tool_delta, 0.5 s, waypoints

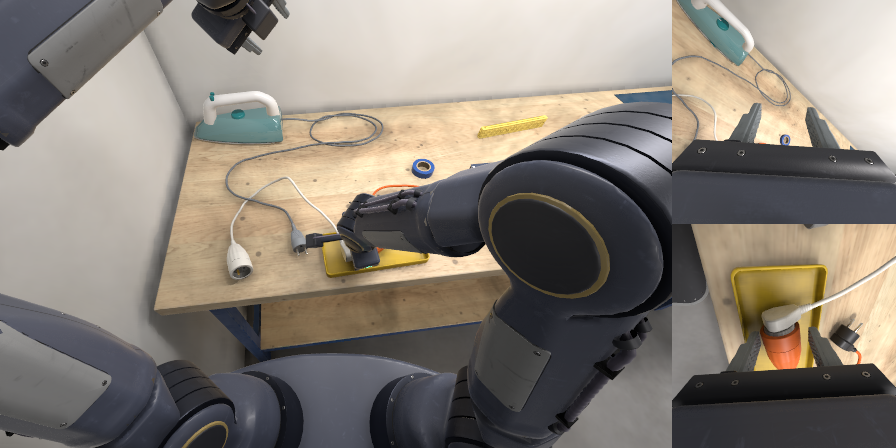R 49 586 349, 2 94 35, -23 -34 91, 61. L -104 203 509, 13 64 76, 69 -61 40, 56. Camera 629, 0 82 58, 100 0 0

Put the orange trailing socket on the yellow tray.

R496496410 L500500500
